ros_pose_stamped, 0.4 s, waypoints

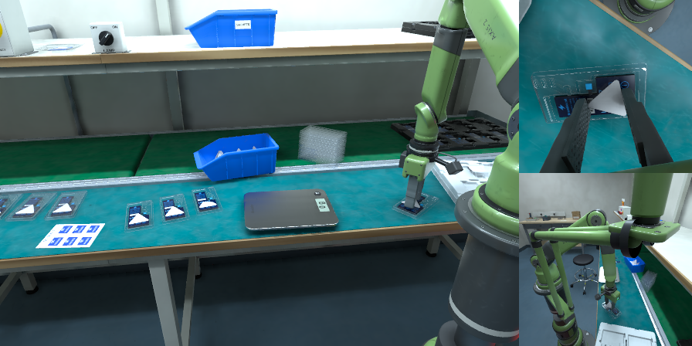R 207 -255 12, 0 0 -100, -1 100 0, 39. Camera 23 581 490, 57 -69 -45, -78 -63 -2
pose: {position: {x: 0.2072, y: -0.2546, z: 0.0116}, orientation: {x: 0.003, y: -1.000, z: -0.001, w: 0.001}}
gripper: {position: 0.0390}

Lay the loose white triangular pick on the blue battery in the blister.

pose: {position: {x: 0.2070, y: -0.2547, z: 0.0073}, orientation: {x: 0.007, y: -1.000, z: -0.002, w: 0.002}}
gripper: {position: 0.0541}
